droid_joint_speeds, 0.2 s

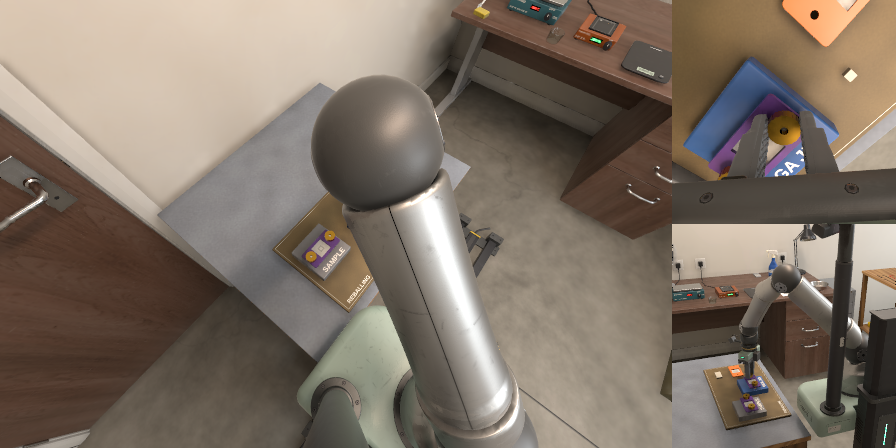R joints -78 41 -40 116 43 39 144, 357 328 62, 0 0 -100, 71 -70 0, 25. Torso joints 492. Base. Camera -19 189 722, 35 28 -90, 63 -78 0

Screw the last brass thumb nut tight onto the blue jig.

[0.00, 0.00, 0.00, 0.00, 0.00, 0.00, 0.00, 0.64, 0.000, 0.000, 0.000, 0.00]
